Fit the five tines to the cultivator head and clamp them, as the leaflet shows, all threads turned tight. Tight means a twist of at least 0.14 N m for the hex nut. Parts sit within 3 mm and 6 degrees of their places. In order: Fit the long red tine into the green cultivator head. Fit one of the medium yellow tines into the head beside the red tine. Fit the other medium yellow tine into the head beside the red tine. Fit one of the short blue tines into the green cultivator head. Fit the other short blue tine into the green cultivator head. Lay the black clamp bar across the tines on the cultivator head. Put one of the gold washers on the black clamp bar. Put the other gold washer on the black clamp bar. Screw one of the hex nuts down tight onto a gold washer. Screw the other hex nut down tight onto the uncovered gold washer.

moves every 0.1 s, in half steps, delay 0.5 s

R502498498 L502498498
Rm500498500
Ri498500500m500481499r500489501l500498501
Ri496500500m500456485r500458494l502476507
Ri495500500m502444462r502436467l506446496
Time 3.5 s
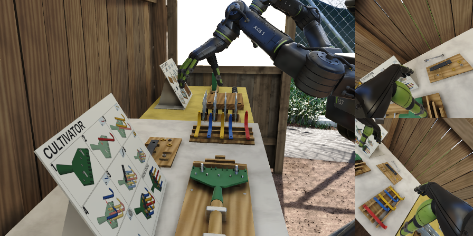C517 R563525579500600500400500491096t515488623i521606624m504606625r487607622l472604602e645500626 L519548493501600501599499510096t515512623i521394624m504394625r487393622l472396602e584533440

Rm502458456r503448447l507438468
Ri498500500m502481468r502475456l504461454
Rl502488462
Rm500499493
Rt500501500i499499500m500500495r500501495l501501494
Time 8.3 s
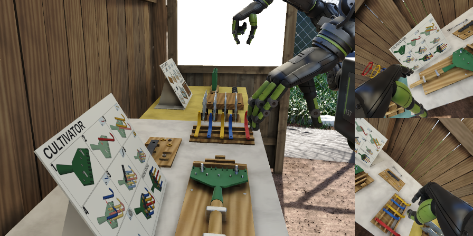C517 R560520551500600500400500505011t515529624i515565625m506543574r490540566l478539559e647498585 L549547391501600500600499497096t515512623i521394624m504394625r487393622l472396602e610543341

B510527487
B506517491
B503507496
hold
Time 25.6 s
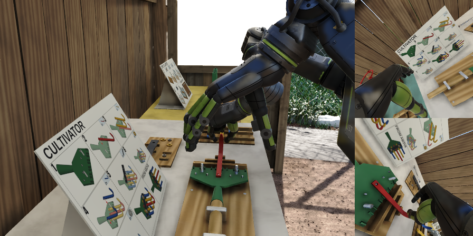C517 R533583482505586552401496516009t515529624i515564625m507543569r490541563l478540556e571518528 L522548367501600500599499484096t515512623i521394624m504394625r487393622l472396602e577543311

R517498605m500500502e600534576
R519498604497500503500m500501502l500499501e603538565
R519498601496498501500
R518498602496498501500
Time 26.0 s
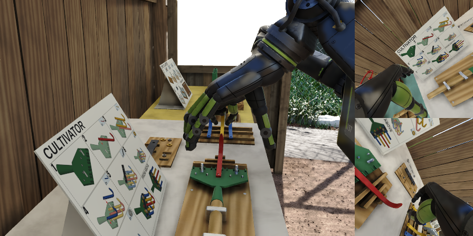C517 R536579503504587549401496515010t515529624i515565625m507543571r490541565l478540558e588521548 L522548368501600500599499484096t515512623i521394624m504394625r487393622l472396602e577543311

R516498604
R516498604498500501500
R516496601496500501500
R516500601
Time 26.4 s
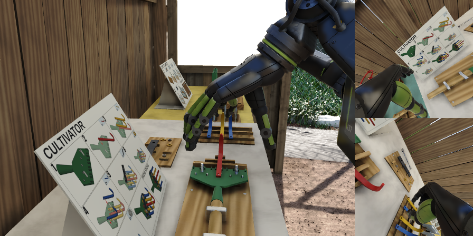C517 R540579525503588547401496515010t515529624i515565625m506543574r490541566l479539559e611529562 L522548368501600500599499484096t515512623i521394624m504394625r487393622l472396602e577543311

R515506599498500501500
R515524589
R512540574500500500500
R509548545
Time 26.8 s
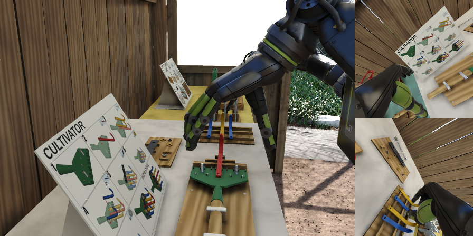C517 R543579548503589545401496514010t515529624i515565625m506543574r490541566l478539560e631541568 L522547368501600500599499484096t515512623i521394624m504394625r487393622l472396602e577543311

R503544519
R500526503
R500508500
hold
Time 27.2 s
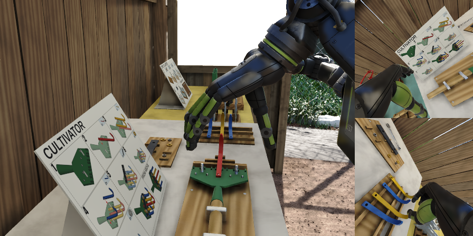C517 R547583568503590543401496514010t515529624i515565625m506543574r490541566l478539560e642549568 L522547368501600500599499485096t515512623i521394624m504394625r487393622l472396602e577543311

hold
hold
hold
R500498497
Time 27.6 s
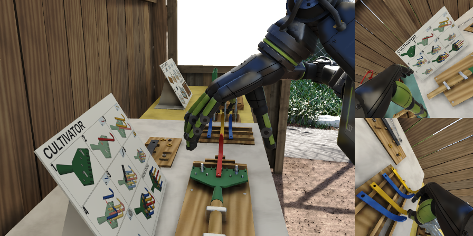C517 R547591573503590543401496514010t515529624i515565625m506543574r490541566l478539560e644550567 L522547368501600500599499485096t515512623i521394624m504394625r487393622l472396602e577543311

R499498496
R497498497
hold
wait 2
R502514499t500499500
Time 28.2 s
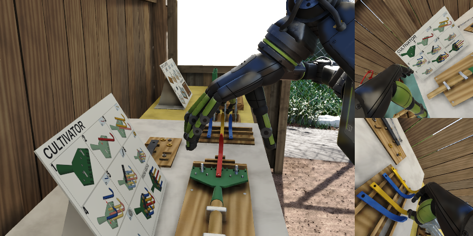C517 R547591572503590543401496514010t515529624i515565625m506543574r490541566l478539560e644550567 L522547368501600500599499484096t515512623i521394624m504394625r487393622l472396602e577543311

R502532499
R503546500
R501552502
R500552500
R502546499
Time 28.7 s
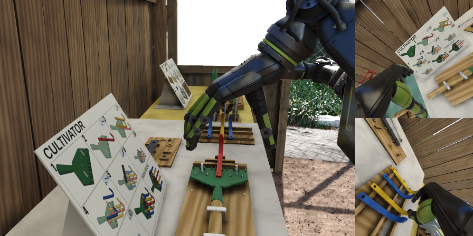C517 R547591572503590543401496514010t515529624i515565625m506543574r490541566l478539560e644550567 L522547368501600500599499484096t515512623i521394624m504394625r487393622l472396602e577543311

R502534499
R499524498
R500512500
hold
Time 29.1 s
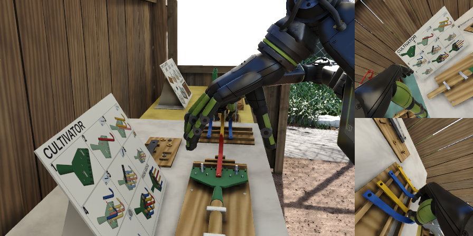C517 R547602572503590543401496514011t515528624i515565625m506543574r490541566l478539560e643551567 L522547368501600500599499484096t515512623i521394624m504394625r487393622l472396602e577543311

R502498499
hold
Rt500504500i500496500
hold
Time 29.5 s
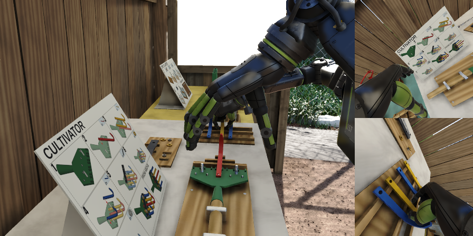C517 R547609572503590543401496514011t515528624i515565625m506543574r490541566l478539560e642551568 L522547368501600500599499485096t515512623i521394624m504394625r487393622l472396602e577543311

Ri500496500
Rt500503500i500495500
Rt500503500
Ri500495500
Rt500501500i500497499
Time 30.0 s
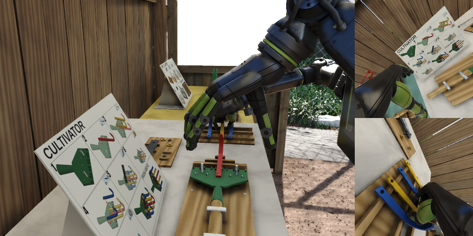C517 R547609572503590543401496514009t515530624i515564625m506543574r490541566l478539560e643551568 L522547368501600500599499484096t515512623i521394624m504394625r487393622l472396602e577543311

Rt501506498i501493497m500500498r500500499l501500498
Rt501511496i502489495m500500497r500500497
Rt502513496i502489496m500500497l501501497
Rt501512496m500500497r500500497
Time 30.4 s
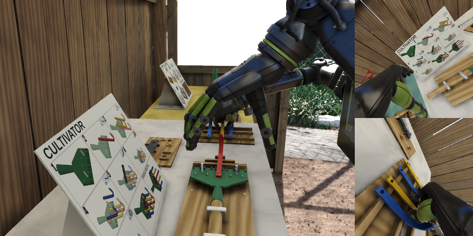C517 R547609572503590543401496514004t515533624i516560626m506544574r490541566l478539560e643551568 L522547368501600500599499484096t515512623i521394624m504394625r487393622l472396602e577543311

Rm500500497r500500497l501500497
Rm500500497l500500498
Ri502489496m500500497r500500497l500500498
Rm500500497l500500498
